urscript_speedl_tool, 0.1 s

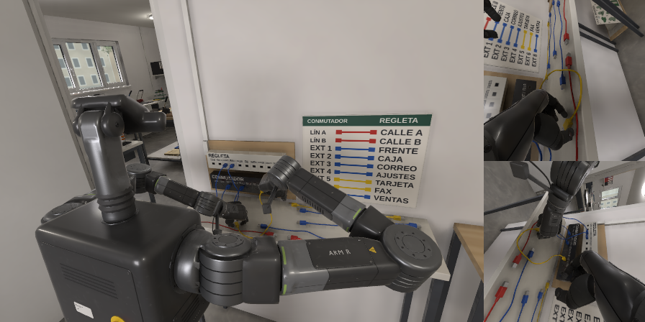R 85 431 744, 44 77 47, -73 0 68, 9, tips 15 30 124, 16 64 125, 6 43 74, -10 40 66, -22 39 60. L -78 591 830, -11 84 53, -98 0 -20, 12, tips 15 -28 124, 16 -65 125, 7 -44 74, -10 -40 66, -21 -39 60. Base. Camera 1456, -4 36 93, 99 10 0

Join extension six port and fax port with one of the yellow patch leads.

speedl(in_tool([0.000, 0.000, 0.000, 0.00, 0.00, 0.00]), a=5) # right
rq_move(231) # right
set_thumb([0.000, 0.000, 0.000]) # right
set_index([0.000, 0.000, 0.000]) # right
set_middle([0.000, 0.000, 0.000]) # right
set_ring([0.000, 0.000, 0.000]) # right
set_little([0.000, 0.000, 0.000]) # right
speedl(in_tool([0.000, 0.000, 0.000, 0.00, 0.00, 0.00]), a=5) # left
rq_move(220) # left
set_thumb([0.000, 0.000, 0.000]) # left
set_index([0.000, 0.000, 0.000]) # left
set_middle([0.000, 0.000, 0.000]) # left
set_ring([0.000, 0.000, 0.000]) # left
set_little([0.000, 0.000, 0.000]) # left
set_base([0.000, 0.000, 0.00])
